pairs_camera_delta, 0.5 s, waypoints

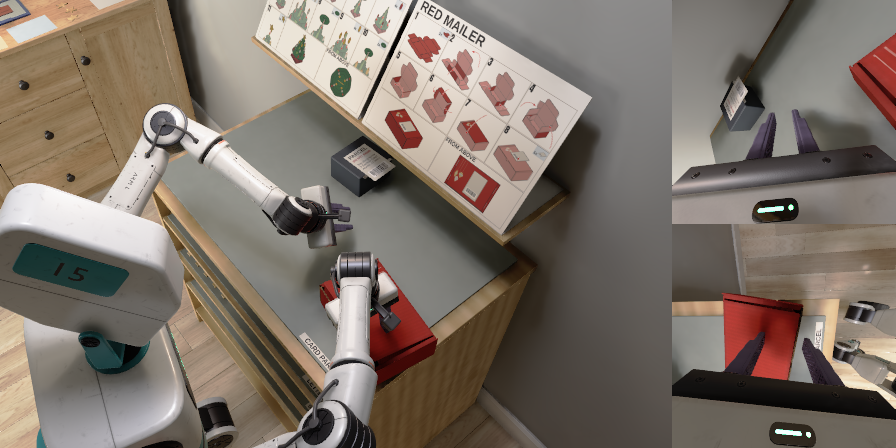R 64 225 1215, 11 57 81, -87 46 -20, 70. L 22 -12 1413, 41 1 91, 14 99 -8, 30. Base. Camera 1190, -1 -63 -78

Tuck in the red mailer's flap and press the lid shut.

R: position x=-1 y=+8 z=+11 rotation rx=-3.3 ry=-5.1 rz=+3.7 grip=-1 | L: position x=+46 y=-66 z=+57 rotation rx=+36.6 ry=+6.0 rz=+17.4 | base forward=+0 left=+0 turn_left=+0.0
